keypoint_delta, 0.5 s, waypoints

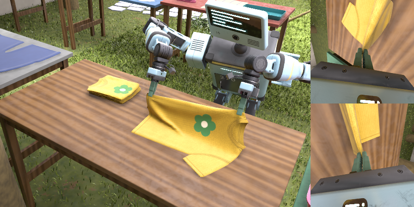R 1 769 1275, -24 87 -43, -44 -49 -75, 4. L 368 716 1058, -26 86 -43, 43 50 75, 5. Base. Camera 881, 1 54 84, 100 -3 0

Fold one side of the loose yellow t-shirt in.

R512525528503503501500498494 L517533536504503503502498495
